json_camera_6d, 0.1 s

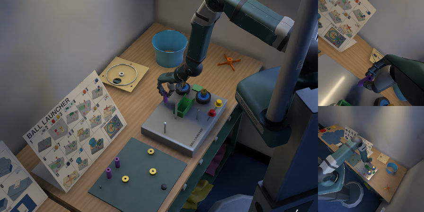R 29 -56 1785, -3 68 74, -82 -44 37, 11, tips 15 32 124, 23 58 126, 6 59 125. Base. Camera 2249, 0 -68 -74
{"arm": {"position": [0.029, -0.056, 1.785], "rotation": [-0.577, 0.589, -0.566, -0.816, -0.445, 0.369], "gripper": 0.011, "thumb": [0.015, 0.032, 0.124], "index": [0.023, 0.058, 0.126], "middle": [0.006, 0.059, 0.125]}, "base": [0.000, 0.000, 0.000]}

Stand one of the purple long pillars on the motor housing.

{"arm": {"position": [0.029, -0.052, 1.790], "rotation": [-0.577, 0.591, -0.565, -0.816, -0.445, 0.368], "gripper": 0.000, "thumb": [0.017, 0.044, 0.121], "index": [0.022, 0.052, 0.123], "middle": [0.006, 0.052, 0.122]}, "base": [0.000, 0.000, 0.000]}
